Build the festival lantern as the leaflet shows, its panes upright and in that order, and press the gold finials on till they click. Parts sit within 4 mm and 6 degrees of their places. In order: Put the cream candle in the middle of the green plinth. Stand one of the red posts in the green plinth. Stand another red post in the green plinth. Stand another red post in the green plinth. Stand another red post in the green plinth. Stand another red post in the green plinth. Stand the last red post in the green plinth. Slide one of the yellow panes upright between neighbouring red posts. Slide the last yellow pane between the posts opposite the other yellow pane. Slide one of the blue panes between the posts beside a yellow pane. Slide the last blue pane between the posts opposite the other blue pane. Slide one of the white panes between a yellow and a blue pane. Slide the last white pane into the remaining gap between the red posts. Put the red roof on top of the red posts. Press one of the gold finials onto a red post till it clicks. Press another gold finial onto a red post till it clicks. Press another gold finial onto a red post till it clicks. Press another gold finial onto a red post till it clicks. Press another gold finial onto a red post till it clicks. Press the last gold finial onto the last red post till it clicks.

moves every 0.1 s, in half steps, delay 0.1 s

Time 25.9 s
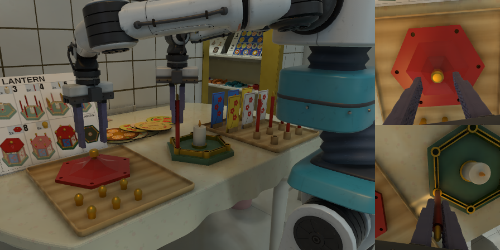C515 R495561484500600500600500500013e563478511 L435569456500600500570500571056e468490391

R500520500
R500514500
R500508500
R500502500
hold
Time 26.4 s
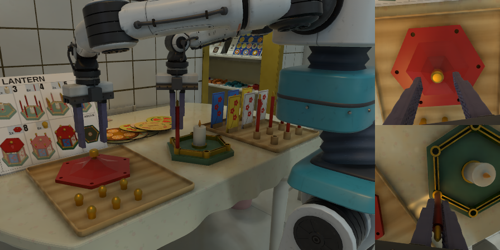C515 R495565484500600500600500500013e563480510 L435569456500600500570500571056e468490391

hold
R500500500500500500527
hold
hold
hold
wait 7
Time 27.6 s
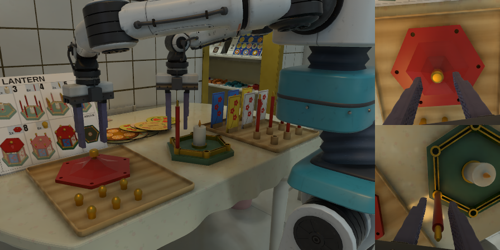C515 R495565484500600500600500500040e563480510 L435569456500600500570500571056e468490391

hold
R500490500
R500472500
R500450500
R500434500
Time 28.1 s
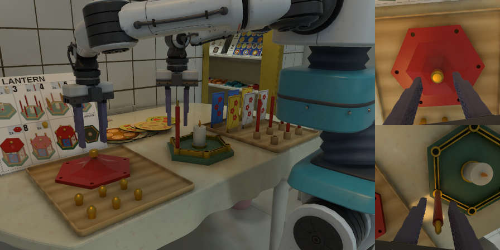C515 R495559484500600500600500500040e563477511 L435569456500600500570500571056e468490391

R500424500
R500422500
R501430502
R500444500
R510462505
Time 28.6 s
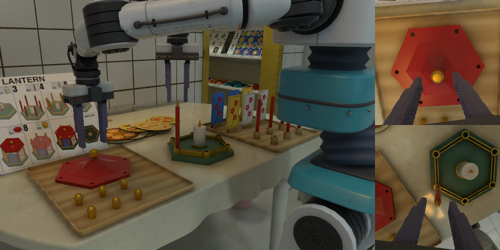C515 R495541484500600500600500500040e564468512 L435569456500600500570500571056e468490391

R529478515
R552488533
R572494547
R587500554e573484574
R591502555e582484571
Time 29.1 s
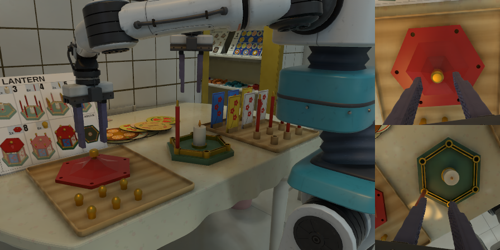C515 R508537492499600500600501500040e573463523 L435569456500600500570500571056e468490391

R592504557e583488562
R592506557e588500558
R592508557e590502551
R592508557
R592508557
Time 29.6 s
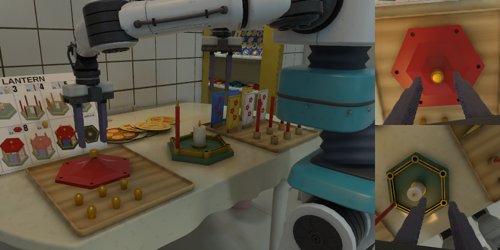C515 R533538508499600500600501500040e597461540 L435569456500600500570500571056e468490391

R592508557
R592508557
R592508557
R589508556e604508506
R587508554e601512498
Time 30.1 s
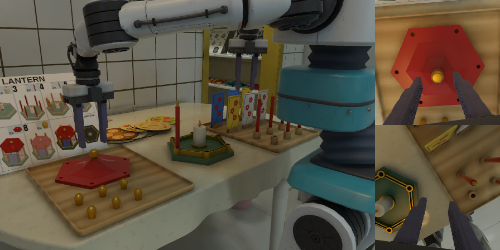C515 R558540524499600500600501500040e626464548 L435569456500600500570500571056e468490391

R573506546e585512494
R554506534
R533502520
R513502508
hold
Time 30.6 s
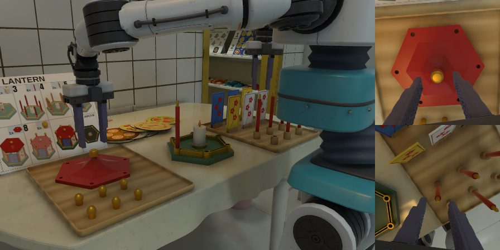C515 R573541533500600500600500500040e647467547 L435569456500600500570500571056e468490391

R500500500
hold
R500512500
R500534500
R500558500
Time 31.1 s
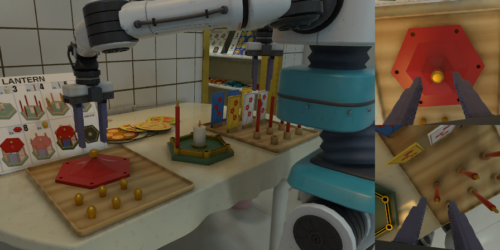C515 R573543533500600500600500500040e647467547 L435569456500600500570500571056e468490391

R498578501
R498584501
R500580500e489524504
R500564500e491516503
R500544500
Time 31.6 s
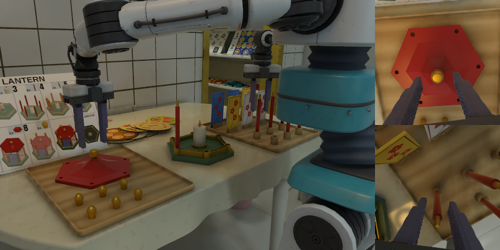C515 R573564533501600500600499500040e643474548 L435570456500600500570500571056e468490391

R500526500
hold
hold
R500500500500500500460
R500500500
hold
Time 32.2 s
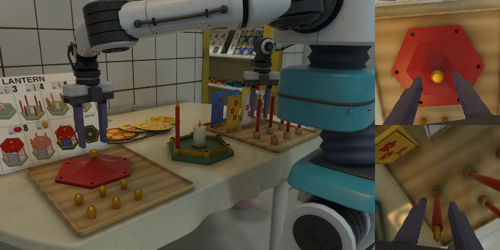C515 R573569533500600500600500500040e642476548 L435569456500600500570500571056e468490391

hold
hold
hold
R500496500
R500480500
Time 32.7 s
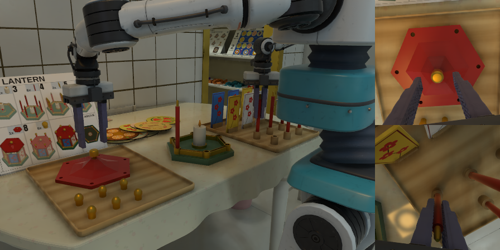C515 R573569533500600500600500500013e642476548 L435569456500600500570500571056e468489391

R500460500
R500450500
R497452499
R481466494
R460480489
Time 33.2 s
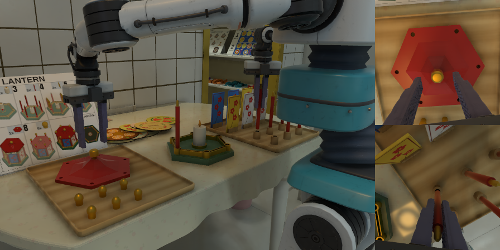C515 R572558533500600500600500500013e644473548 L435569456500600500570500571056e468489391

R435488483
R415492475e408490505
R405496472501500502500e402488498
R403498472
R403498472
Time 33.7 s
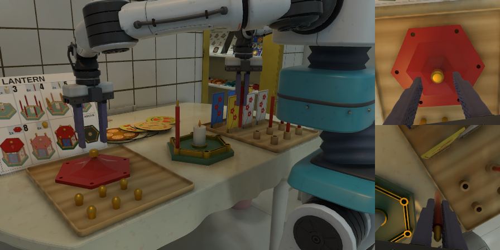C515 R552555527501600500600499500013e624471549 L435570456500600499570500571056e468490391

R403500472
R403502472
R403502472
R403500472
R403502472
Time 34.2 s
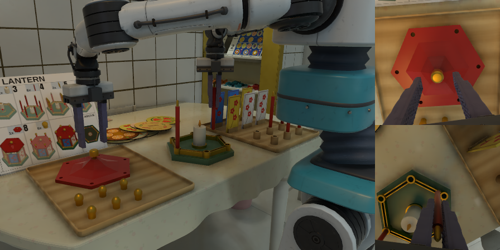C515 R525556519501600500600499500013e597472542 L435569456500600499570500571056e468490391

R403502472
R404504474
R407504476
R414502477
R432502481
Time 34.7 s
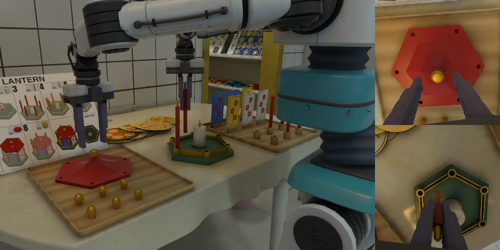C515 R499556511501600500600499500013e574477525 L435569456500600499570500571056e468490391

R452502489
R476502498
R492500501
hold
hold
